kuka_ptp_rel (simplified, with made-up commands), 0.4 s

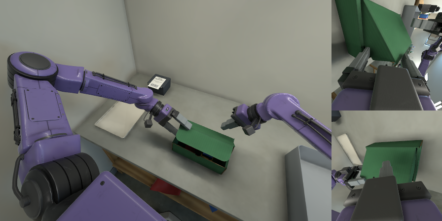R joints 86 24 91 80 -49 -77 67, 544 36 166, -6 53 -85, 10 -84 -53, 0. L joints 137 63 15 115 13 -45 -12, 441 183 146, 11 -86 -50, 2 -50 86, 92. Torso joints 749. Base. Head 34 49. Camera 115 44 663, 55 37 -75, 56 -83 0

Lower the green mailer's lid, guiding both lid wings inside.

R: PTP_REL {A1 -1.07, A2 -4.62, A3 -2.52, A4 -3.85, A5 -2.55, A6 0.93, A7 0.88}
L: PTP_REL {A1 -0.19, A2 -0.02, A3 0.10, A4 -0.05, A5 0.03, A6 0.05, A7 -0.10}
L: GRIP(91.8)
